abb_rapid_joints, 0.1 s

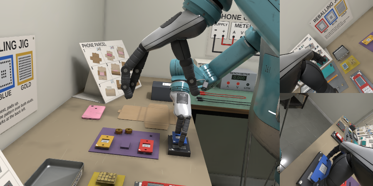R joints 43 24 -55 110 57 -76 -23, 383 -11 40, 3 -4 -100, 6 100 -4, 51, tips 14 1 124, 15 89 124, 7 45 63. L joints 62 51 -29 121 58 -107 44, 476 282 260, -8 0 -100, -100 0 8, 96, tips 15 12 123, 21 -106 124, 4 -106 125. Torso joints 311. Base. Camera 511 730 374, 1 -96 -26, -100 -3 7
T_ROB_R: MoveAbsJ [43.3,23.8,-55.3,110.3,57.2,-75.9,-23.2], vmax, fine, tool0;
T_ROB_R: g_MoveTo 51.3;
T_ROB_R: Set_thumb [14.5,0.6,124.2];
T_ROB_R: Set_index [15.0,89.1,123.6];
T_ROB_R: Set_middle [6.5,44.7,63.2];
T_ROB_L: MoveAbsJ [61.8,50.9,-29.0,121.0,57.9,-106.8,43.6], vmax, fine, tool0;
T_ROB_L: g_MoveTo 96.0;
T_ROB_L: Set_thumb [15.2,12.0,123.1];
T_ROB_L: Set_index [21.2,-105.7,124.2];
T_ROB_L: Set_middle [4.1,-106.2,125.3];
Set_torso [310.6];
Set_base [0.0,0.0,0.0];

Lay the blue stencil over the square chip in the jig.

T_ROB_R: MoveAbsJ [42.8,23.9,-55.5,109.7,56.9,-75.2,-23.9], vmax, fine, tool0;
T_ROB_R: g_MoveTo 36.1;
T_ROB_R: Set_thumb [15.0,8.7,125.1];
T_ROB_R: Set_index [16.0,80.7,123.4];
T_ROB_R: Set_middle [6.6,44.8,63.2];
